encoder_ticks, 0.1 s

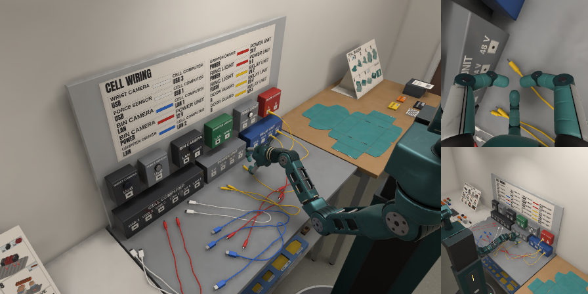R joints 110 35 85 19 -47 162, -94 -628 55, -6 -56 -83, 6 82 -56, 22, tips 0 -19 136, 16 9 136, -17 10 137. Torso joints 534. Base. Camera 787 -2 976, -58 -54 -61, -69 73 1
3295,2441,3013,2268,1509,3890,22,0,-19,136,16,9,136,-17,10,137,534,0,0,2048

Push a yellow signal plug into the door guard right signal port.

3289,2444,2972,2259,1548,3899,22,0,-19,136,17,10,136,-16,10,137,534,0,0,2048
